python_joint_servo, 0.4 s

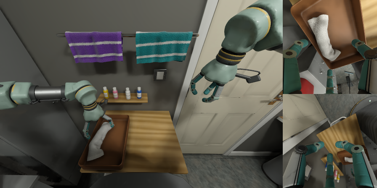R joints 120 51 -83 112 -119 131 77, 436 -255 380, 21 0 -98, -48 87 -10, 36, tips 0 -26 147, 22 13 146, -22 13 147. L joints 108 48 -113 116 -111 91 -49, 446 239 150, 0 0 -100, 7 -100 0, 126, tips 0 71 147, 61 -35 147, -62 -36 147. Torso joints 405. Base. Head 0 35. Camera 115 0 607, 82 0 -58, 0 -100 0
right.servo_j([2.090, 0.895, -1.456, 1.961, -2.083, 2.288, 1.345])
right.gripper.move(0.036)
right.move_thumb(0.000, -0.026, 0.147)
right.move_index(0.022, 0.013, 0.146)
right.move_middle(-0.022, 0.013, 0.147)
left.servo_j([1.885, 0.841, -1.972, 2.018, -1.929, 1.590, -0.852])
left.gripper.move(0.126)
left.move_thumb(0.000, 0.071, 0.147)
left.move_index(0.061, -0.035, 0.147)
left.move_middle(-0.062, -0.036, 0.147)
torso.move(0.405)
base.move(0.000, 0.000, 0.000)
head.move(0.000, 0.610)

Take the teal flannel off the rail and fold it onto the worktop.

right.servo_j([2.119, 0.887, -1.469, 1.937, -2.074, 2.299, 1.325])
left.servo_j([1.909, 0.840, -1.972, 2.015, -1.911, 1.603, -0.864])
left.move_thumb(0.000, 0.071, 0.146)
left.move_index(0.062, -0.036, 0.147)
torso.move(0.449)
head.move(-0.002, 0.610)
